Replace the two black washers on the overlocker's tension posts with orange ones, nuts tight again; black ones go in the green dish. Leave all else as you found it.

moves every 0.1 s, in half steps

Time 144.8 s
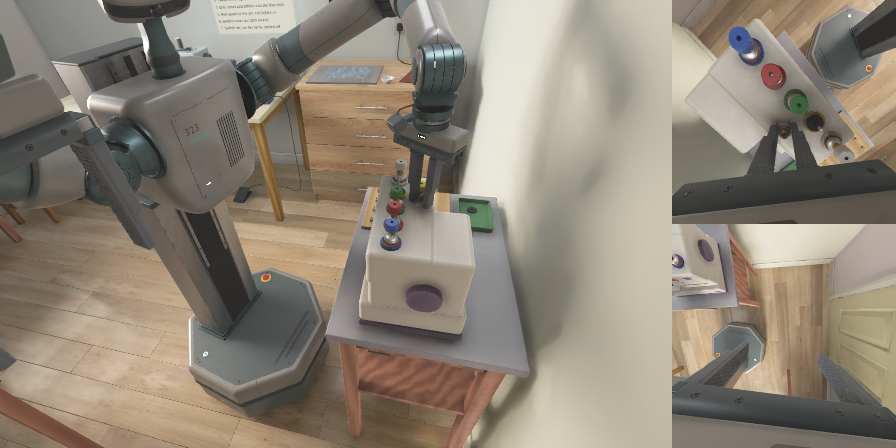C541 R439557297500600500456500410128e357512297 L539610389500600501432499573024e532521472

hold
hold
L498498502500500500514
hold
hold
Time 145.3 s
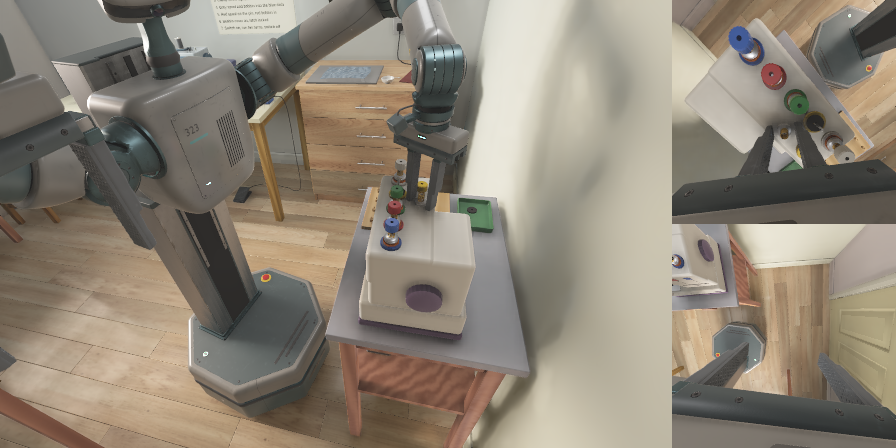C541 R439557297500600500456500410128e357512297 L539610389500600501432499573038e532521471

hold
L499492504
L499482504
L499466504
L497450504
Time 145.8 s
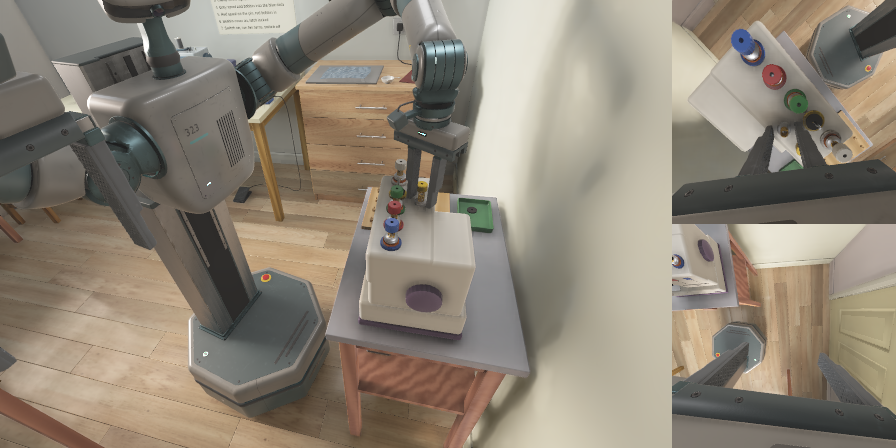C541 R439557297500600500456500410128e357512297 L540608389500600501432499573038e532520472

L497440504
L500434502
L495438507
L483448516
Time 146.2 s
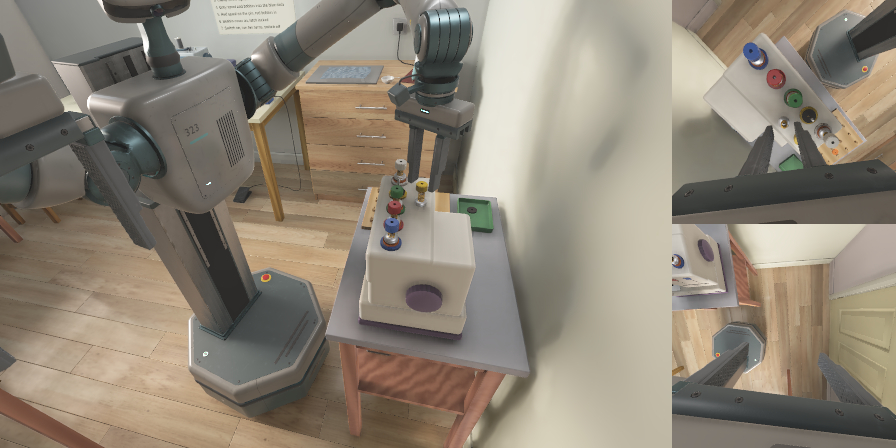C541 R439557297500600500456500410128e357512297 L539597389500600500432499573038e529516473

L469466530
L455480542e487472534
L449498545
L453514539
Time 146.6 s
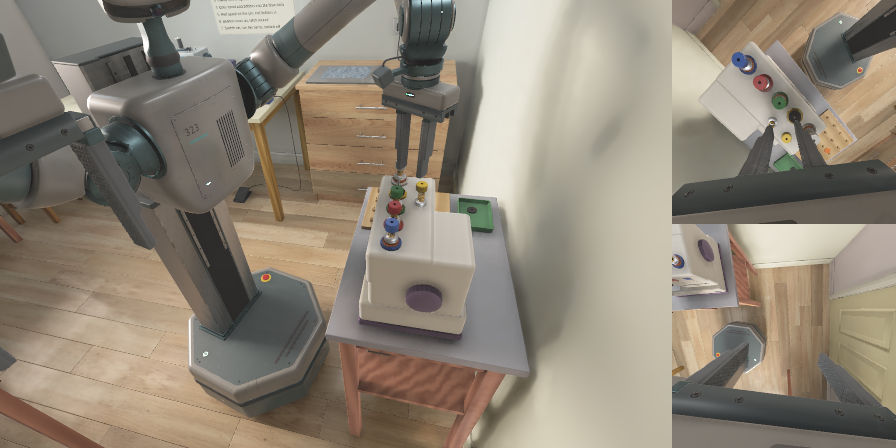C541 R439557297500600500456500410128e357512297 L533593395500600500432500573038e527511479

L467534529
L483554516
L495564509
L497562504
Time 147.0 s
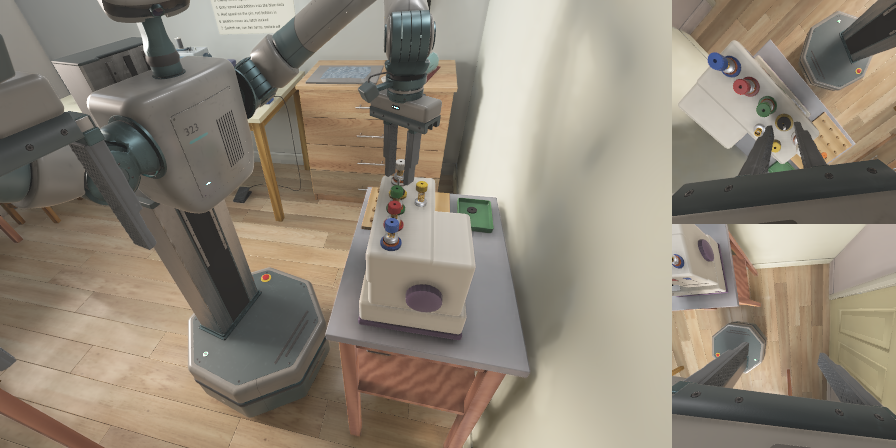C541 R439557297500600500456500410128e357512297 L529601398500600501432500573038e528513481

L499548504
L498532502
L497520504
hold
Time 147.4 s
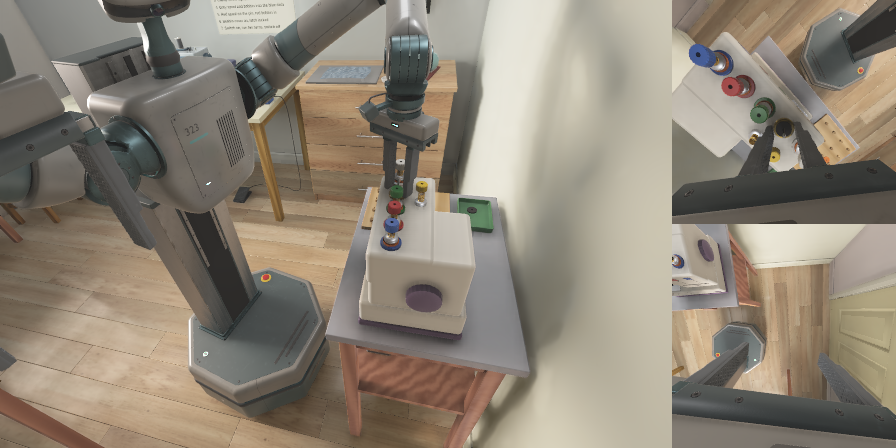C541 R439557297500600500456500410128e357512297 L529608399500600501432499573038e530516480

hold
hold
L500498502500500500485
hold
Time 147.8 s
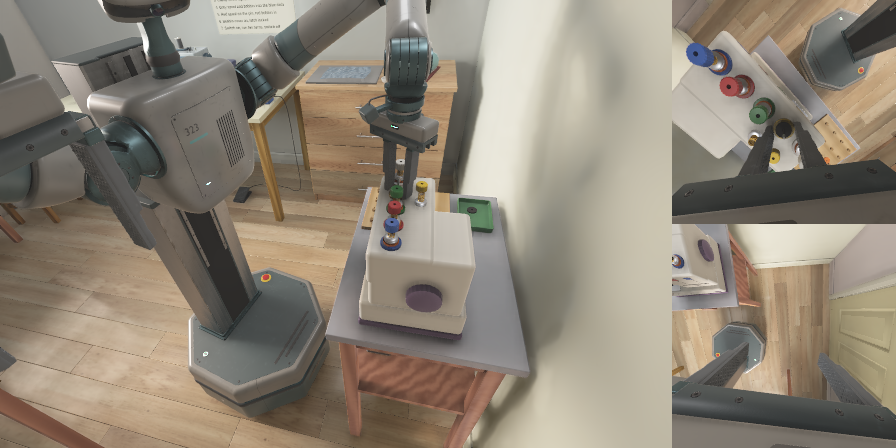C541 R439557297500600500456500410128e357512297 L529609399500600501432499573028e530516480

hold
hold
L499498504498500500495
hold
hold
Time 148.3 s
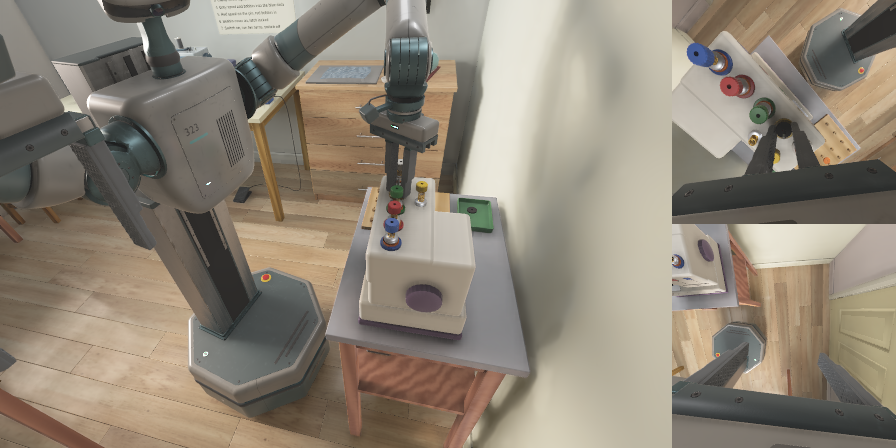C541 R439557297500600500456500410128e357512297 L529609399500600500432500573028e530516480

hold
hold
L498490502
L498478502
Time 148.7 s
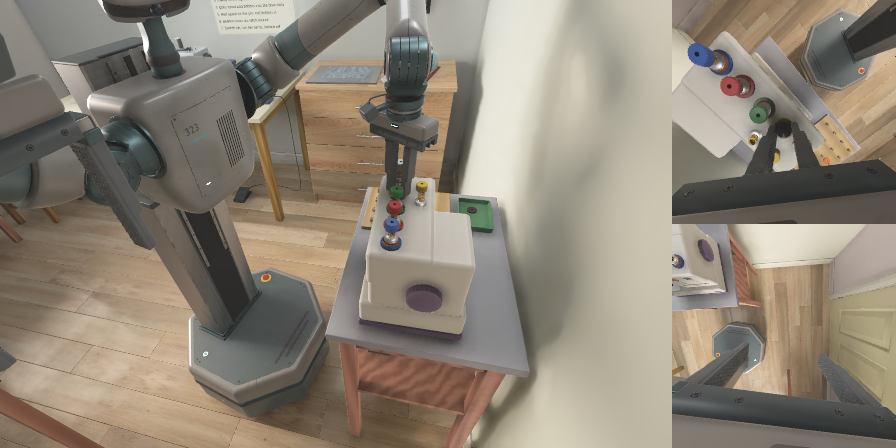C541 R439557297500600500456500410128e357512297 L529608399500600500432500573028e530516480

L500462502
L500448502
L500442502
L501438506
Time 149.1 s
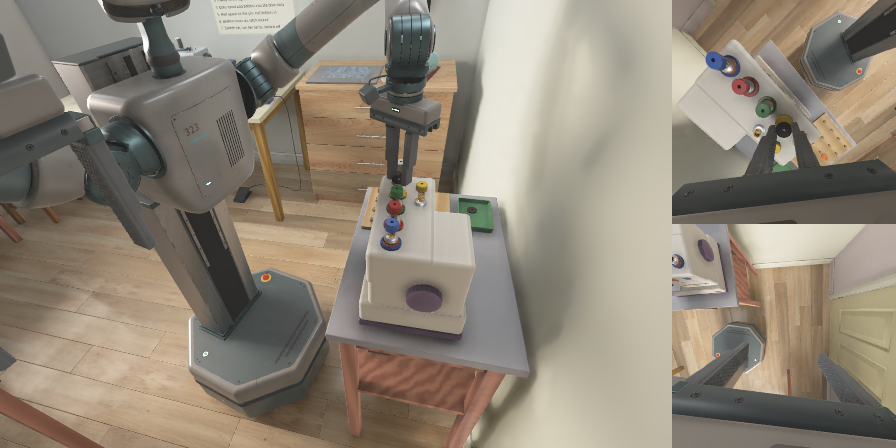C541 R439557297500600500456500410128e357512297 L529599398500600500432500573028e529513481

L518434515500498498500
L538434528
L568452547501496496500
L590474560499496496500
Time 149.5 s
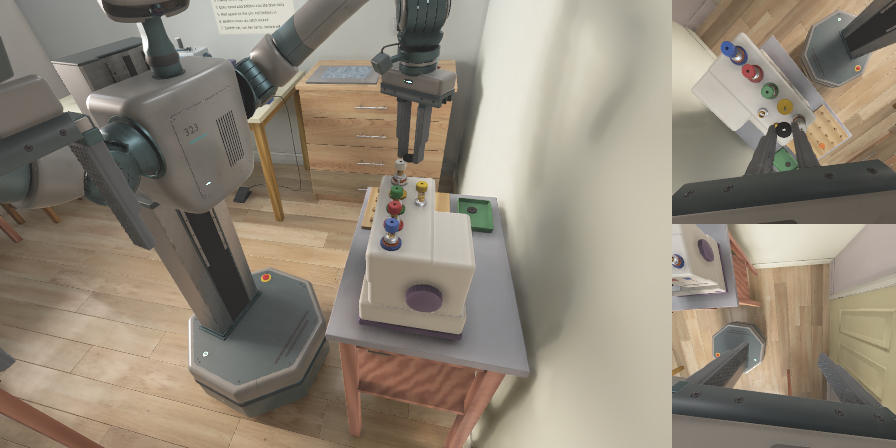C541 R439557296500600500456500410128e357512297 L535590402501600500431501573028e527510487

L605490569499496496500
L608498571499496494500e512522552
L608510571499496494500e513526549
L607522569499494492500
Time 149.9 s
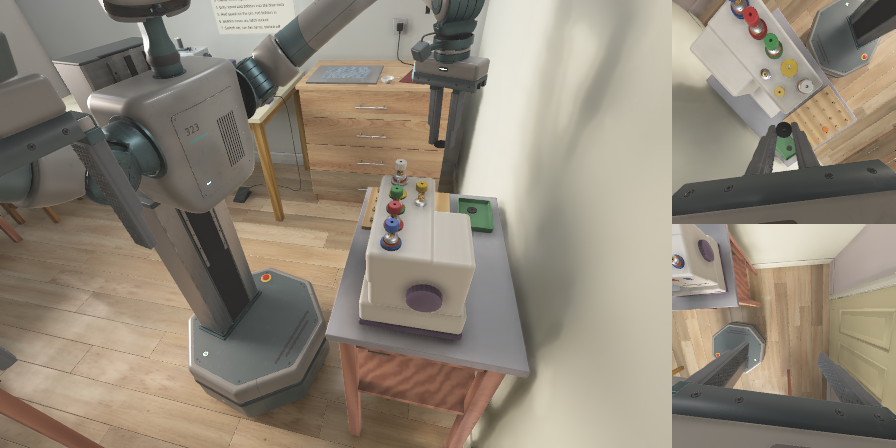C541 R439557297500600500456500410128e357512297 L556590415504600499429503570028e529514497

L601542566499494494500
L594558563499494494500
L584578557499496494500
L575590550497496493500
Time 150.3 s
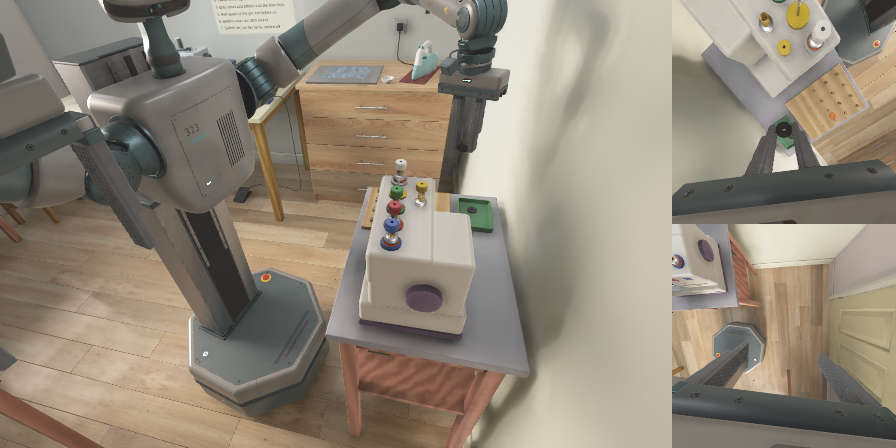C541 R439557297500600500456500410128e357512297 L572601426507600499427506568028e533522504

L566600543497496493500
L557606539497494493500e522554517
L551612536497494491500e522558514
L547614534e526576516
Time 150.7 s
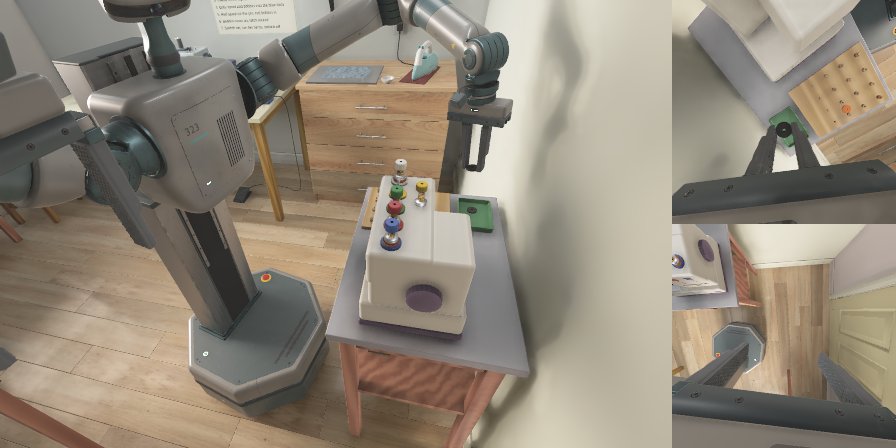C541 R439557297500600500456500410128e357512297 L583620432511599497425510566028e537532508

L546616531497496493500e526582516
L548616532497494493500e523578512
L546616531497494493500
L544616531497494493500
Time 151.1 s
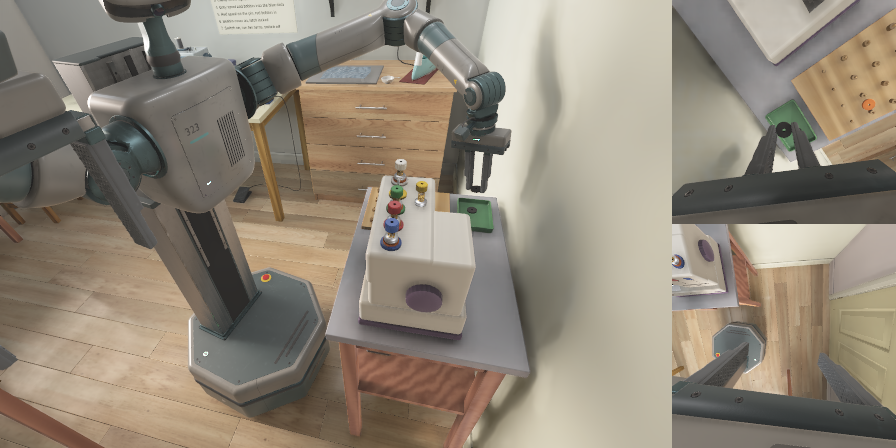C541 R439557297500600500456500410128e357512297 L591641437514599496424513563028e541546510

L538616526497496493500
L531614521497496493500e516584498
L520598515e512578500
L511578510
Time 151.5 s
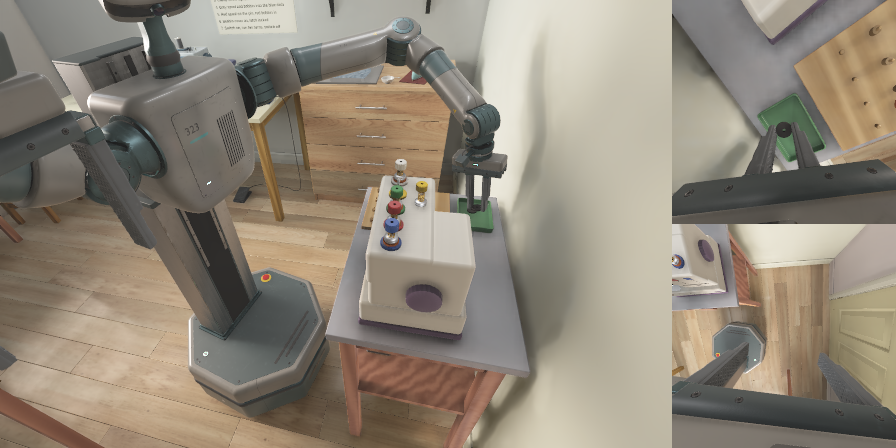C541 R439557297500600500456500410128e357512297 L596660441516599496423516561028e543559510

L503546505
hold
hold
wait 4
L498498500
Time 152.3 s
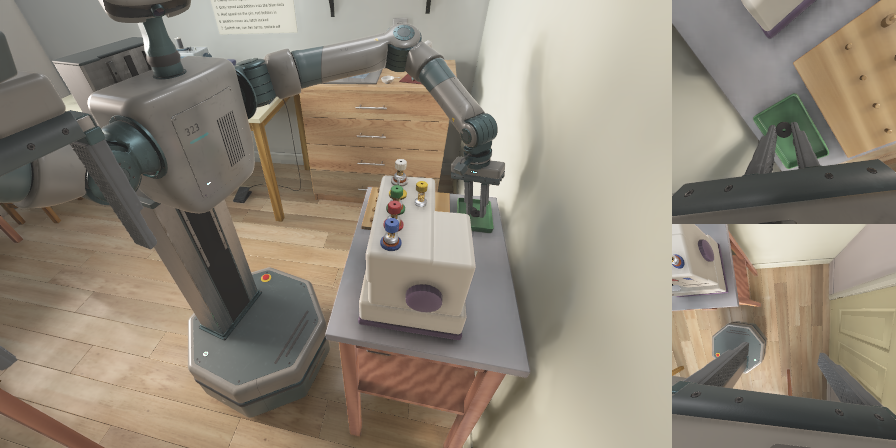C541 R439557297500600500456500410128e357512297 L597665441517598495423516561028e544563510

hold
hold
hold
L496514501
L494528501
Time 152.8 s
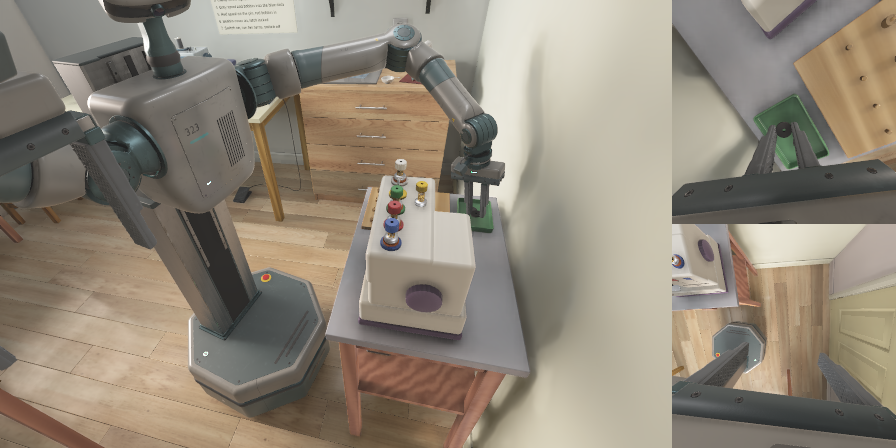C541 R439557297500600500456500410128e357512297 L597665441517598495423516561028e544563510

L491532503
L494524501
L496512501
hold
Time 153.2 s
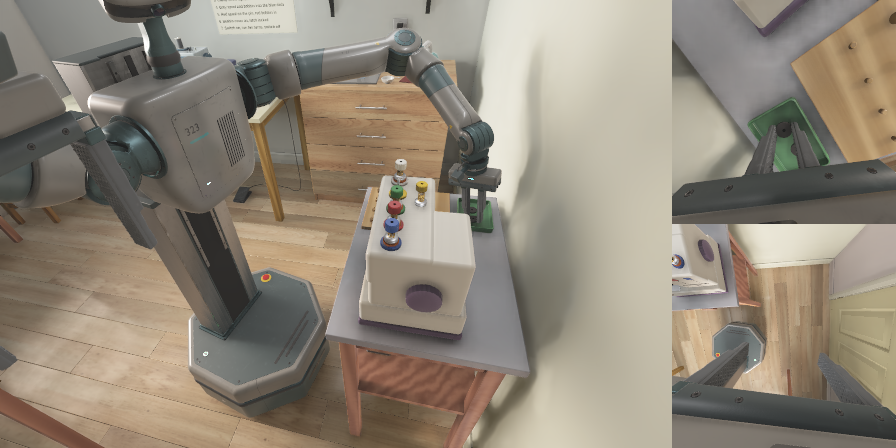C541 R439557297500600500456500410128e357512297 L596670441517598495423516561028e544566510

hold
hold
L500498502500500500510
L500498502500500500507
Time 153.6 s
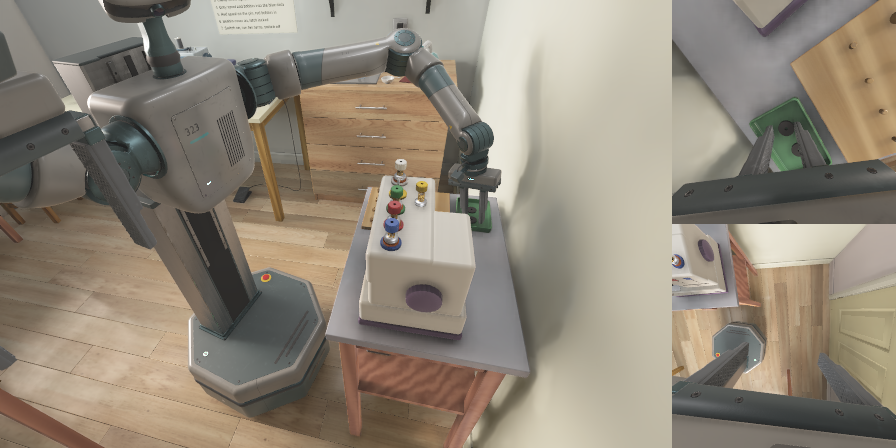C541 R439557297500600500456500410128e357512297 L596670441517598495423516561037e544566510

hold
hold
L498494500
L498486500
L498472500
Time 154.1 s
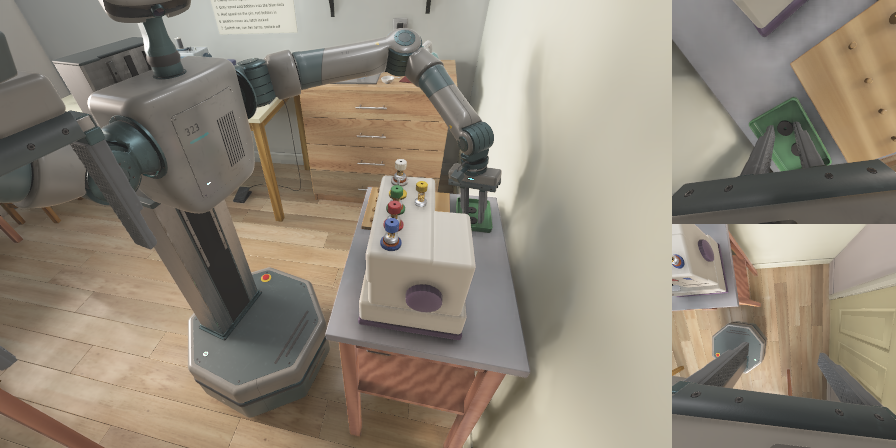C541 R439557297500600500456500410128e357512297 L596670441517598495423516561035e544566510

L498458502
L493446507500498500503
L482440513
L461448528501496504500
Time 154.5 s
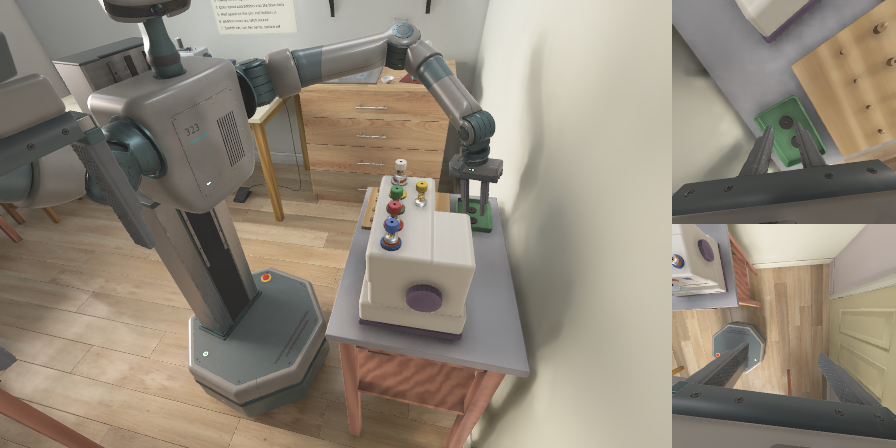C541 R439557297500600500456500410128e357512297 L595661441517598495422516561038e543561512

L437464543501496506500e482470552
L419482556500494510500e478476561
L409494563500492510500e476484567
L407498563502492510500e476500567
